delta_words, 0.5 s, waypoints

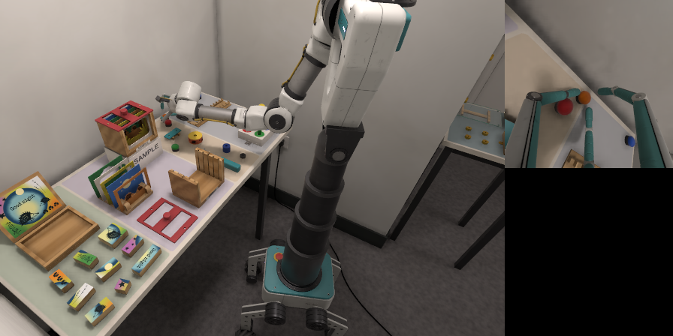R -364 755 1175, -52 65 54, 40 -37 84, 42, tips 0 -27 199, 24 14 200, -24 14 199. Base. Camera 1595, 3 68 74, 100 -4 0

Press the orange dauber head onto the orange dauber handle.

R left 6 down 18 away 7 tipaway 0 close 1t500500500i500500500m500500500 B500500500
